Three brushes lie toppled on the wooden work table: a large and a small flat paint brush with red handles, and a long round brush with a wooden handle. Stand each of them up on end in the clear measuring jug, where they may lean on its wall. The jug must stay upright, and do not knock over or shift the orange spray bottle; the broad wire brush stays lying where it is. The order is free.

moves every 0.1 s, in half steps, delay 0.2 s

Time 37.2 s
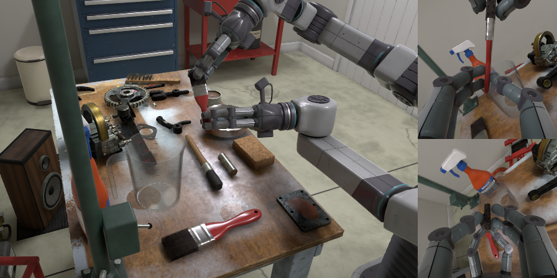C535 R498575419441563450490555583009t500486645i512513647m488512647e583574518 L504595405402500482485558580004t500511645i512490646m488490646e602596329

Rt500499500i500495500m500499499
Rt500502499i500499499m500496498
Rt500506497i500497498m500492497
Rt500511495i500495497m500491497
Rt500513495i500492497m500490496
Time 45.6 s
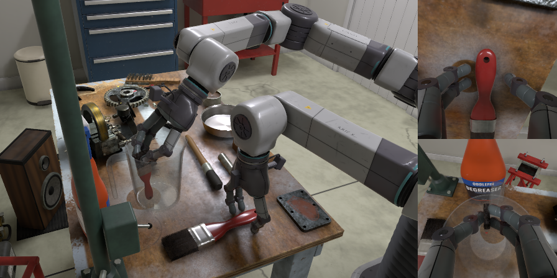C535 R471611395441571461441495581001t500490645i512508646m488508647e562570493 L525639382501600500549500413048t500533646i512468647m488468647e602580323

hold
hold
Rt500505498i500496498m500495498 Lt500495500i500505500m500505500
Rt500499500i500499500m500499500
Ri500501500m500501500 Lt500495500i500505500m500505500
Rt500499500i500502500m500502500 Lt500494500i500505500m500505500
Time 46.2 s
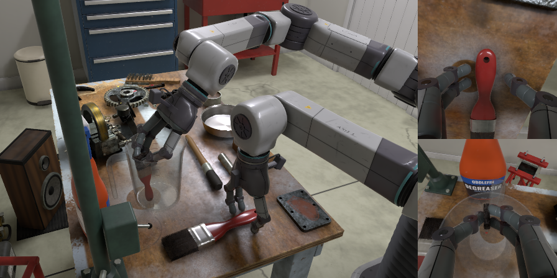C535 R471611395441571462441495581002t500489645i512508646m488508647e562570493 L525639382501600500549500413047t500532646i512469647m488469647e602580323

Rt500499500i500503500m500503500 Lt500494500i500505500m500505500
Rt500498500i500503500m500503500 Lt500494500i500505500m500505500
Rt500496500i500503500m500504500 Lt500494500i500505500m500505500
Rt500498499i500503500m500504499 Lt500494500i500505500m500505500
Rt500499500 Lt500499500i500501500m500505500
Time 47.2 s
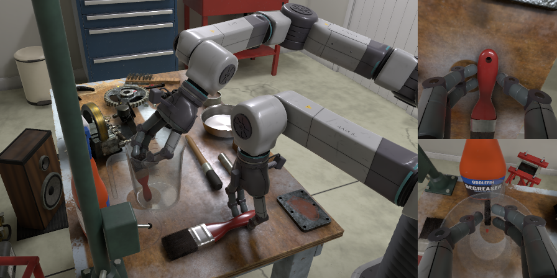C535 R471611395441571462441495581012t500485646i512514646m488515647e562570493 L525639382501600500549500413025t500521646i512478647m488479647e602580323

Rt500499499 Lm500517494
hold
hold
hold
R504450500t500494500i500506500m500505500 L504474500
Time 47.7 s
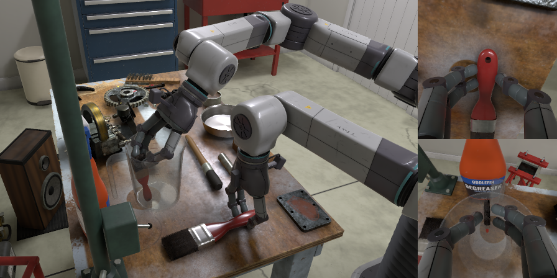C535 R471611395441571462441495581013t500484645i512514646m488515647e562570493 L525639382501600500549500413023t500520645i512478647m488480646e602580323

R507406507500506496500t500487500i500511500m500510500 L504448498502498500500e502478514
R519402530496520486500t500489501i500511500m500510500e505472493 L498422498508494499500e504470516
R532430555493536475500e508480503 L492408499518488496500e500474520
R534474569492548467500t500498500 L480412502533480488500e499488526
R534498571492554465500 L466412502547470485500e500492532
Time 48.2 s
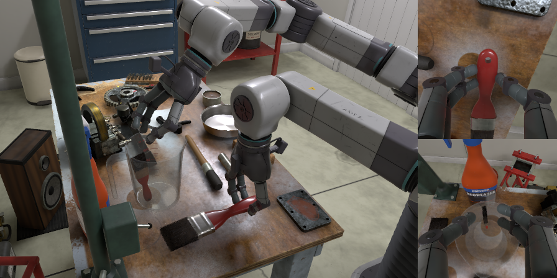C535 R474595399443575466450500586033t500473645i512523647m488524647e564565493 L524626382501600504552503415024t500520645i512478647m488480647e603575324

R533516565492554465500 L466422500551466484500e500494534
R533518561490556467500 L468424500551466484500
R530522557491558469500 L472422501553464486500
R526526551491558469500 L474422501553462486500
R521526546491558471500e493508495 L475422497551464486500
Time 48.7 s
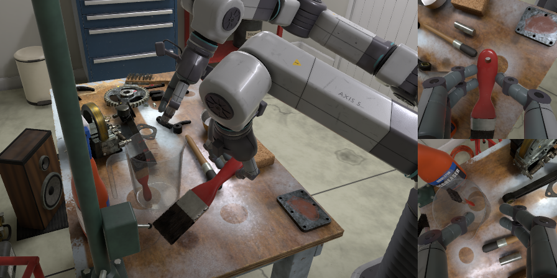C535 R482598418457589485502517599036t500472645i512526647m488526647e567562497 L515604384507588548576527440023t500520645i512478647m488480647e603571330

R521526546493558473500e494512497 L476418501553464486500
R523528548493560473500e496510498 L476414501553464486500
R524526550493560475500e498510502 L476414501553464486500
R526524551493560477500e501516508 L472418501553464486500
R526530553494560479500 L466424504553466486500e499518474
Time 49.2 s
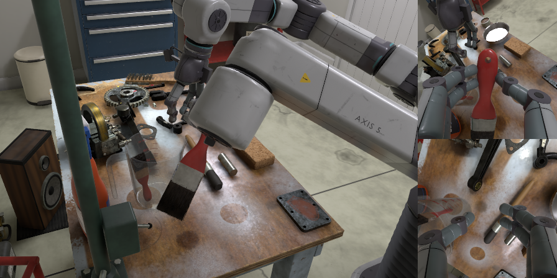C535 R488607432478598496558516580036t500472645i512526647m488526647e568564499 L505582385493554584593534486023t500520645i512478647m488480647e604570325

R526544553496554480500 L459432509553468484500e498516498
R524554550496550482500 L453434511555468484500e495520509
R518556532499532488500 L455448513551472486500e494524519
R510552515499514494500 L457460511545476489500e495520527
R506530503500506498500 L464476506537480490500e493518531
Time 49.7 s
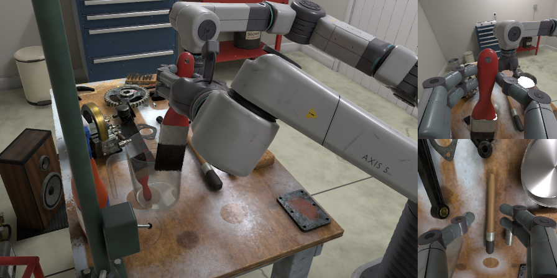C535 R494619446496600498591505540036t500472645i512526647m488526647e571570505 L492562387469511594594516529023t500520645i512478647m488480647e604575317

L477492507527484493500e492518523
R502492498 L492494503516492498500e500510520
hold
hold
hold
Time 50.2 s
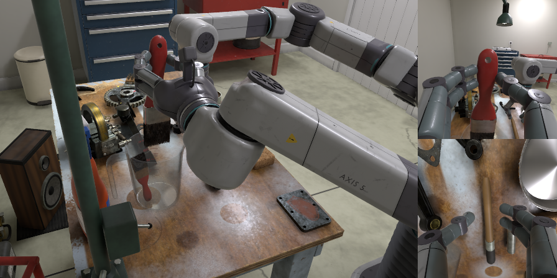C535 R495625448497600498593503536036t500472645i512526647m488526647e571572506 L483557388456489589590501544023t500520645i512478647m488480647e603580320

hold
hold
L512494499
L514494498
L512494499
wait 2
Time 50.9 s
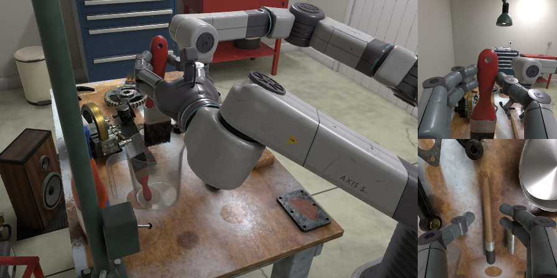C535 R495625447497600498593503537036t500472645i512526647m488526647e571572506 L483557389456489589590501544023t500520645i512478647m488480647e603581319

R502500500 L510498499
R500518500500498500500 L510512499500496500500
R498538498500494500500 L508530497502494500500
R496548496 L508548497502490500500
R498544498500498500500 L510556499502488502500
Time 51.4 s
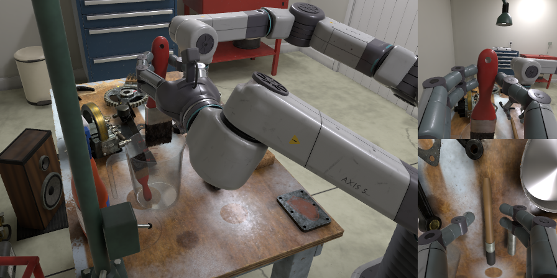C535 R494627448497600498593503537036t500472645i512526647m488526647e571572506 L484559389455489589589501545023t500520645i512478647m488480647e603583317

R502532500 L514562498504484502500e512554460
R504522500 L516564500506482501500e514550462
R504510500 L516566500504480502500
L514566500504482502500
L512560501504484502500
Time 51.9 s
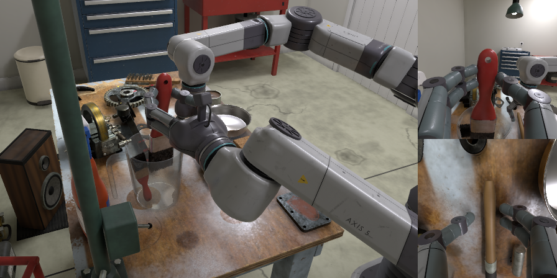C535 R493638447498600498592503539036t500472645i512526647m488526647e570575506 L485575389444486582583500556023t500520645i512478647m488480647e607596304

L510554501504486502500
L508544501502490502500
L506536499502492500500
L506522499
L506516499500498500500
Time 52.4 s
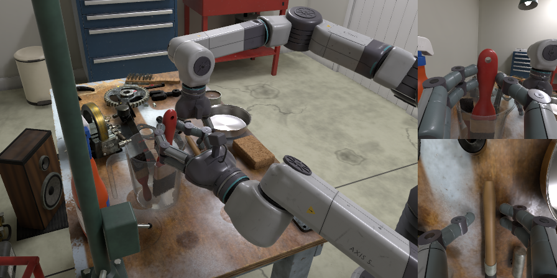C535 R493639447498600498592503539036t500472645i512526646m488526647e570575506 L487592389434483573574499567023t500520645i512478647m488480647e611607299

L504506500500498500500
Lt500479491m500518493
hold
hold
hold
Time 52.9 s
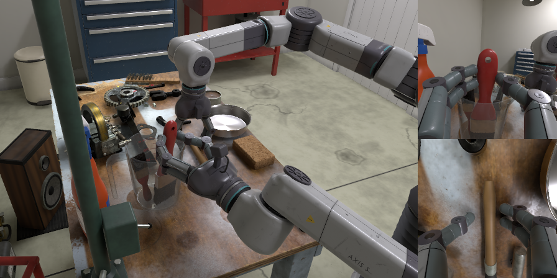C535 R493639447498600498592503539036t500472645i512526646m488526647e570575506 L487597389431483571572498569023t500520645i512478647m488480646e611610299

hold
L502494500
L500494500
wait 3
R504496502t500504500i500495500m500495500 L504496498t500488496i500511497m500510497
R506496501 Lt500499500i500501500m500501500
R506496501t500504500m500495500 Lt500501500i500499500m500499500
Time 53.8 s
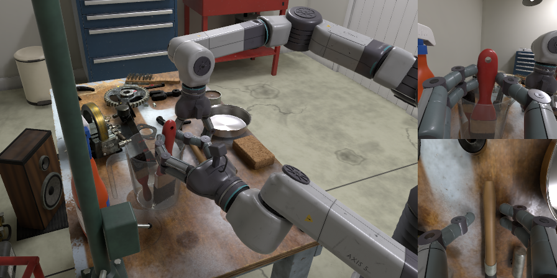C535 R493639447498600498592503539036t500472645i512526646m488526647e570575506 L486597389432483571572498569023t500520645i512479647m488480646e611610300

Rt500504500i500495500m500495500 L506494497t500501500i500498500m500498500
Rt500504500i500495500m500495500 L520492482t500501500i500498500m500498500
R504496498t500504500i500495500m500495500 L538490462t500502500i500498500m500498500
Rt500504500i500495500m500495500 L557488435502504502500t500509500i500493500m500493500
Rt500504500i500495500m500495500 L573488417504508502500t500510500m500492500
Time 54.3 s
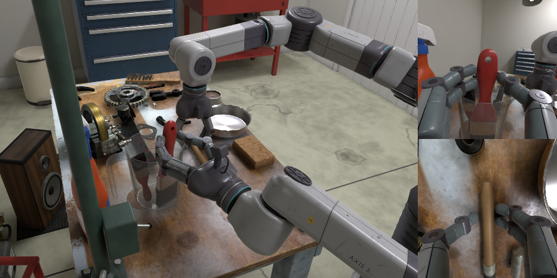C535 R494639448498600498592503539023t500478645i512519646m488519647e571575506 L488597387432483571572498569029t500522646i512476647m488478647e612610297

Rt500504500i500495500m500495500 L573488411504510502500m500493500e561538433
Rt500500501i500499500m500499500 L566486420504512504500e555538450
Rt500508497i500495497m500494497 L553488438504512504500e543540471
Rt500516493i500489495m500488495 L539494451502510502500e532540484
R502496500t500522489i500485493m500485493 L521492475500506502500
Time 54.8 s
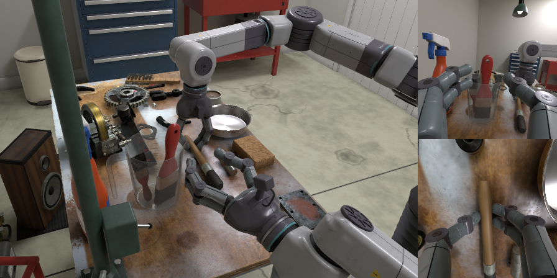C535 R494638447498600498592503539016t500481646i512514647m488515647e571575506 L505594368436480574576497565046t500532646i512469647m488470647e627614278

Rt500520490i500486494 L509496491
Rt500520491i500485494m500484494
hold
hold
Rm500484493
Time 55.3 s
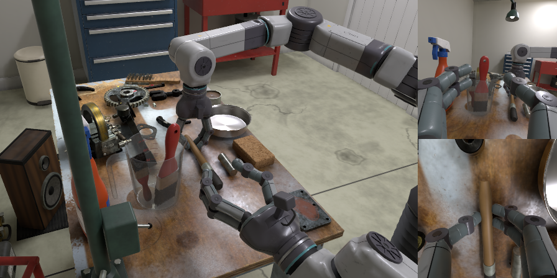C535 R494639448498600498592503539013t500483645i512513646m488513646e571575506 L510594361440479577579498561047t500533646i512469647m488469647e632619275

L502496500
L502498500
L502498500
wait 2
R502476500
R502454498500498502500
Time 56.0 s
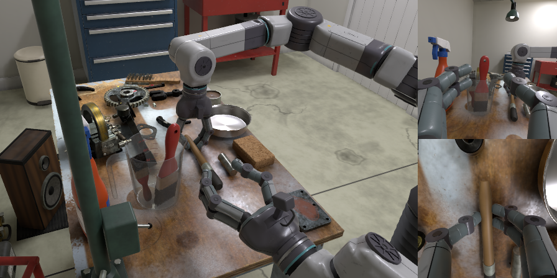C535 R494639447498600498592503539013t500483645i512513646m488513646e571575506 L510594361440478577579498561047t500533646i512469647m488469647e632619275

R502430496502498504500
R499416492507496507500e490478483
R491402477516490518500e489466475
R486392465524486532500e486456467
R485386457529482541500e490450467
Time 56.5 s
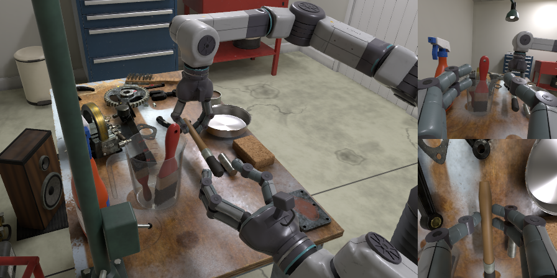C535 R492620445490599504590508544013t500483645i512513646m488513646e571569504 L510594361440479577579498561047t500533646i512469647m488469647e632619275

R483386454531480545500e492446463
R483384454531478547500e496446464
R483386454531478547500e498450464 L502498500
R481386454529480547500e500450462
R474386451531480547500e499450458
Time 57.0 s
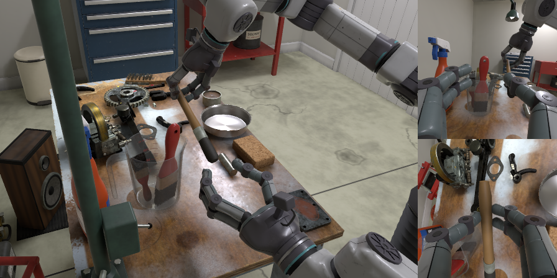C535 R487593435452585522574526562013t500483645i512513646m488513646e570558499 L510594361440478577579498561047t500533646i512469647m488469647e632619275

R468396447533480545500e494454448
R462408446537480540500e492458443
R458430448536484534500e487468439
R457444452534486531500
R466470462527490523500
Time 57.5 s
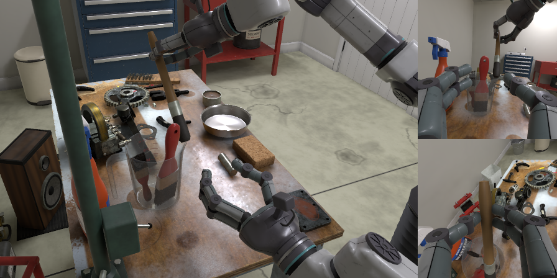C535 R477565421419550530548529583013t500483645i512513646m488513646e571545488 L510594361440478577579498561047t500533646i512469647m488469647e632619275

R475486473520494518500
R489494487509496511500
R498496496502498504500
hold
hold
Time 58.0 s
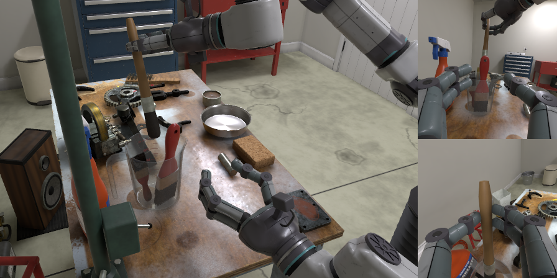C535 R469559413410529532538520590013t500483645i512513646m488513646e570540478 L510594361440478577579497561047t500533646i512469647m488469647e632619275

hold
hold
R506518499500498502500
R508542499502496504500
R510564499505494508500e487524507
R514574496505490511500e485528510
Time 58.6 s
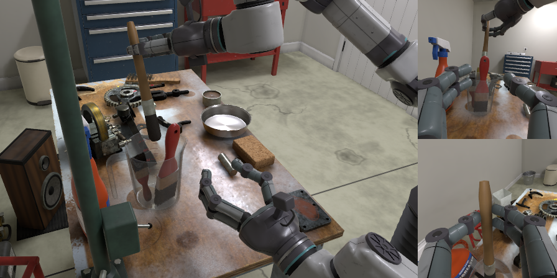C535 R470562413409529531537520591013t500483645i512513646m488513646e569541478 L510594361440478577579498561047t500533646i512469647m488469647e632619275

R515580494506488513500e485528510
R519576494506488513500e484526504
R518570496505490511500e484524498
R514562496503492510500e483524494
R510552497503494506500
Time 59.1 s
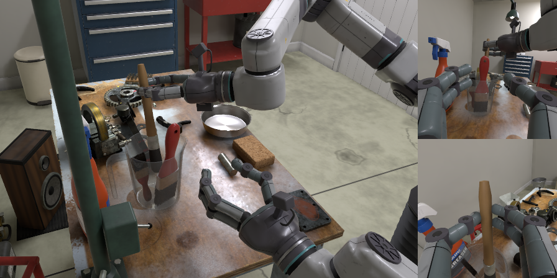C535 R473585412404516522525519595013t500483645i512513646m488513646e566548483 L510594361440478577579498561047t500533646i512469647m488469647e632619276

R508542497502496504500
R506528499502496504500
R504518500
R502506500
R502500500
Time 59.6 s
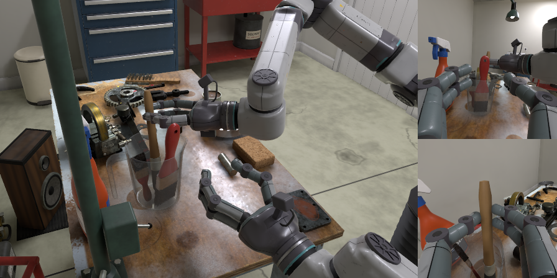C535 R475596411402512518520518596013t500483645i512513646m488513646e565551482 L510594361440478577579498561047t500533646i512469647m488469647e632619275

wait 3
Rt500515494i500489496m500488495
Rt500505498i500496499m500496499
Rt500499500i500501500m500501500
Rt500499500i500501500m500501500
Rt500499500i500502500m500502500
Rt500498500i500502500m500502500
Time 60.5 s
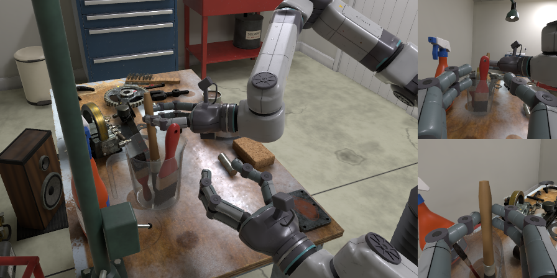C535 R474597411402512518520518596016t500481645i512514646m488515647e564551482 L510594361440478577579498561047t500533646i512469647m488469647e632619275

Rt500494500i500507500m500507500
Rt500491500i500510500m500510500
Rt500494500
hold
hold
hold
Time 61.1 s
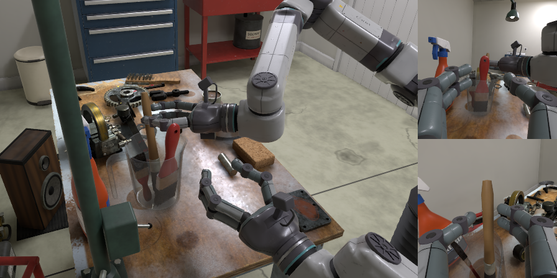C535 R474597411402512518520518596033t500473645i512523646m488524647e564551482 L510594361440478577579498561047t500533646i512469647m488469647e632619275

R508494499
R532486496
R560476499500502502500
R581470527500504502500
R585472559500506500500e533502561
R575478580500508500500e539516576
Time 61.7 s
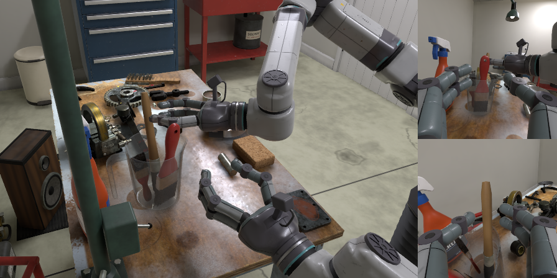C535 R481595411402511519521518596035t500473645i512526646m488526647e566549483 L510594361440478577579498561047t500533646i512469647m488469647e632619275

R556486584502508500500e538526568
R538494572502508500500
R526494553502506502500
R515494527
R507496509500502500500
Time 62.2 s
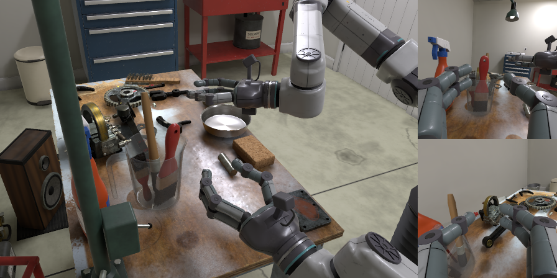C535 R498591432404511525527518595035t500473645i512526646m488526647e579555506 L510594362440479577579498561047t500533646i512469647m488469647e632619276

hold
hold
hold
hold
hold
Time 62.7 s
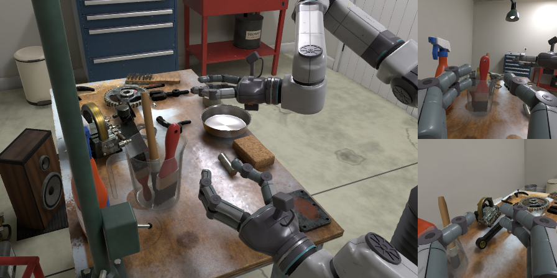C535 R499590435404511526528517595035t500473645i512526646m488526647e579555507 L510594361440478577579498561047t500533646i512469647m488469647e632619276

hold
hold
hold
hold
hold
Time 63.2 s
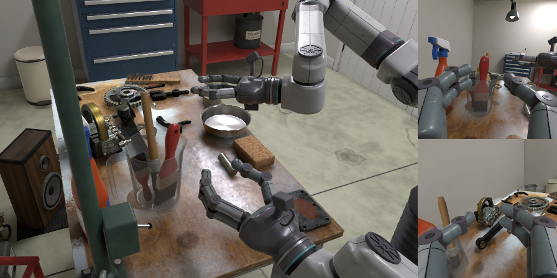C535 R499590435404511526528517595035t500473645i512526646m488526647e579555507 L510594361440478577579498561047t500533646i512469647m488469647e632619276

hold
hold
hold
hold
hold
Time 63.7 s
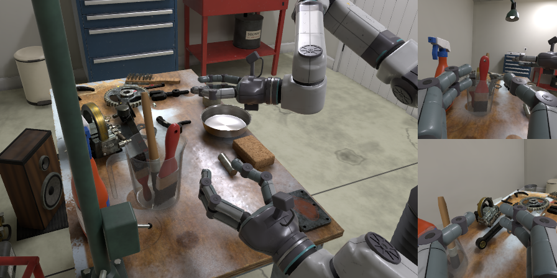C535 R499590435404511526528517595035t500473645i512526646m488526647e579555507 L510594361440478577579498561047t500533646i512469647m488469647e632619276

done
